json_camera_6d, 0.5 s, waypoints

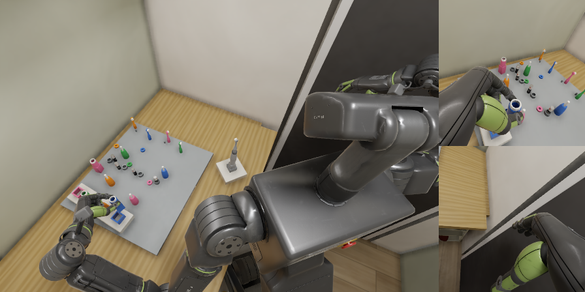R 435 -131 734, -5 58 81, -57 -68 45, 96, tips 15 -12 123, 21 106 124, 4 106 125, -13 107 122, -28 104 102. L -332 168 685, 41 -5 91, 79 52 -33, 9, tips 15 -28 124, 16 -60 126, 6 -45 63, -10 -43 56, -22 -42 51. Base. Camera 848, 5 -58 -81
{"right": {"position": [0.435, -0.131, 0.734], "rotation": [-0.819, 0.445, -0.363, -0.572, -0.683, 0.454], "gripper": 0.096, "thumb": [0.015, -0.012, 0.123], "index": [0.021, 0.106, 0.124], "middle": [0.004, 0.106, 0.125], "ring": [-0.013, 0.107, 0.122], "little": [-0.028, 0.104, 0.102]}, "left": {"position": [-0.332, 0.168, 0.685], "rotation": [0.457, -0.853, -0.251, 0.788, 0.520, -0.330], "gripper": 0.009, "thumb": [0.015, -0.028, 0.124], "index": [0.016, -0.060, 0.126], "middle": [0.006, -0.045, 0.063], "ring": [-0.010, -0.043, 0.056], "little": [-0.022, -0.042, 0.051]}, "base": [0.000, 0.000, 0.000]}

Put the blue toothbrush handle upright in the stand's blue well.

{"right": {"position": [0.435, -0.131, 0.734], "rotation": [-0.823, 0.442, -0.357, -0.567, -0.686, 0.457], "gripper": 0.096, "thumb": [0.015, -0.012, 0.123], "index": [0.021, 0.106, 0.124], "middle": [0.004, 0.106, 0.125], "ring": [-0.013, 0.107, 0.122], "little": [-0.028, 0.104, 0.102]}, "left": {"position": [-0.355, 0.201, 0.703], "rotation": [0.346, -0.900, -0.266, 0.877, 0.411, -0.250], "gripper": 0.000, "thumb": [0.016, -0.043, 0.120], "index": [0.018, -0.046, 0.121], "middle": [0.006, -0.045, 0.063], "ring": [-0.010, -0.041, 0.057], "little": [-0.022, -0.042, 0.051]}, "base": [0.000, 0.000, 0.000]}
